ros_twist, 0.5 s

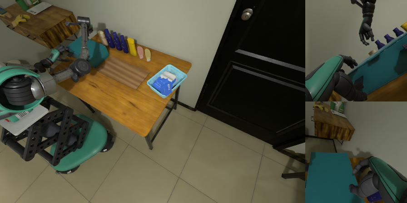R 666 56 886, -7 23 -97, 70 70 12, 31, tips 15 24 125, 24 70 126, 6 69 125, -10 40 66, -21 39 60. L 507 183 794, 78 -7 -62, -61 7 -79, 80, tips 15 1 124, 24 -94 125, 7 -94 125, -10 -40 66, -21 -39 60. Base. Camera 47 -903 1528, 43 30 -86, 47 -88 -7

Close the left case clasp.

right_twist: {linear: {x: 0.007, y: 0.049, z: -0.047}, angular: {x: -0.26, y: -0.28, z: 0.25}}
right_gripper: {position: 0.031}
right_thumb: {thumb_x: 0.000, thumb_y: 0.000, thumb_z: 0.000}
right_index: {index_x: 0.000, index_y: 0.000, index_z: 0.000}
right_middle: {middle_x: 0.000, middle_y: 0.000, middle_z: 0.000}
right_ring: {ring_x: 0.000, ring_y: 0.000, ring_z: 0.000}
right_little: {little_x: 0.000, little_y: 0.000, little_z: 0.000}
left_twist: {linear: {x: 0.007, y: 0.022, z: -0.004}, angular: {x: 0.00, y: 0.00, z: 0.00}}
left_gripper: {position: 0.080}
left_thumb: {thumb_x: 0.000, thumb_y: 0.000, thumb_z: 0.000}
left_index: {index_x: 0.000, index_y: 0.000, index_z: 0.000}
left_middle: {middle_x: 0.000, middle_y: 0.000, middle_z: 0.000}
left_ring: {ring_x: 0.000, ring_y: 0.000, ring_z: 0.000}
left_little: {little_x: 0.000, little_y: 0.000, little_z: 0.000}
cmd_vel: {linear: {x: 0.000, y: 0.000}, angular: {z: 0.000}}
